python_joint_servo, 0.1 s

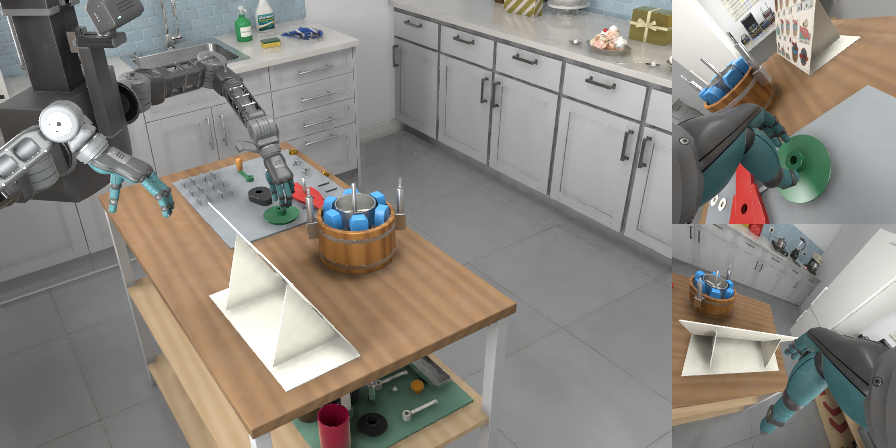R joints 95 95 -59 123 -83 85 -160, 401 -400 394, 0 0 -100, 98 17 0, 96, tips 15 -12 123, 21 106 124, 4 106 125, -13 107 122. L joints 79 74 -100 120 74 -37 4, 465 233 64, 0 0 -100, -69 72 0, 46, tips 15 -16 124, 24 -77 126, 7 -77 125, -10 -40 66. Torso joints 376. Base. Camera 1088 -1454 1035, -22 83 -51, 97 23 -6
right.servo_j([1.652, 1.663, -1.023, 2.149, -1.441, 1.489, -2.788])
right.gripper.move(0.096)
right.move_thumb(0.015, -0.012, 0.123)
right.move_index(0.021, 0.106, 0.124)
right.move_middle(0.004, 0.106, 0.125)
right.move_ring(-0.013, 0.107, 0.122)
left.servo_j([1.383, 1.285, -1.744, 2.097, 1.294, -0.646, 0.073])
left.gripper.move(0.046)
left.move_thumb(0.015, -0.016, 0.124)
left.move_index(0.024, -0.077, 0.126)
left.move_middle(0.007, -0.077, 0.125)
left.move_ring(-0.010, -0.040, 0.066)
torso.move(0.376)
base.move(0.000, 0.000, 0.000)

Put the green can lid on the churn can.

left.servo_j([1.376, 1.281, -1.746, 2.089, 1.296, -0.639, 0.059])
left.move_ring(-0.010, -0.040, 0.065)
